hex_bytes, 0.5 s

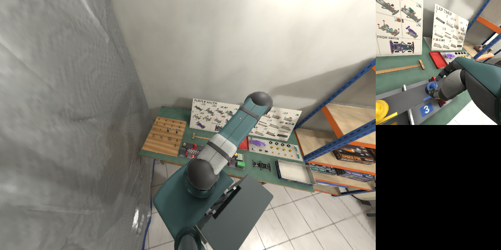R 293 900 416, -14 97 21, 89 3 45, 15, tips 15 25 124, 16 68 125, 7 43 70. Base. Camera 1053, 0 81 59, 100 0 0

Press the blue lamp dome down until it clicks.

82191F7E57FB7FC819D968008008008008008008007FC812800800800
